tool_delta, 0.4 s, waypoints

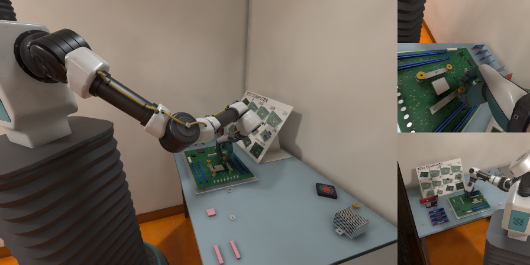R 93 453 725, -2 100 2, -74 -3 68, 13, tips 14 32 125, 24 61 125, 6 60 125, -10 40 66, -21 39 60. Base. Camera 510, -2 41 91, 100 6 0

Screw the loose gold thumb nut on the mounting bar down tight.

R501500500500499553492t501507498i500496500m500496499r500500500l500501500 B500500500
